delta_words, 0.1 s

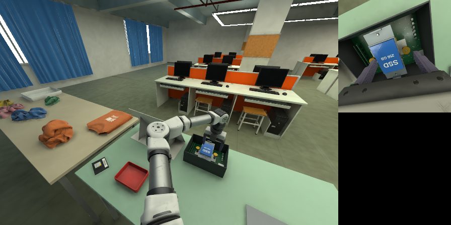R 272 546 511, 0 100 0, 82 0 -57, 91. Base. Camera 671, 0 51 86, 100 0 0

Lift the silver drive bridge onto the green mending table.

R left 9 down 3 away 23 tipaway 1 ccw 6 B500500500
